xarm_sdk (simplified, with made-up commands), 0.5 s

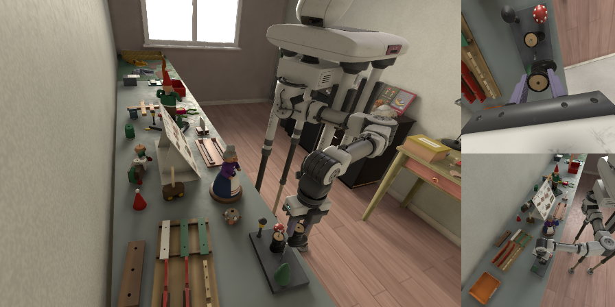R 598 376 196, 0 1 -100, -93 38 0, 38. Base. Camera 1049 553 716, -56 -62 -55, -78 62 9
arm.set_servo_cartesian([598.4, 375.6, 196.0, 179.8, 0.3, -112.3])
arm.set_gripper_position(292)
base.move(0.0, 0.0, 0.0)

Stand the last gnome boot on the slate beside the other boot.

arm.set_servo_cartesian([598.1, 360.9, 181.7, 180.0, -0.2, -111.8])
arm.set_gripper_position(254)
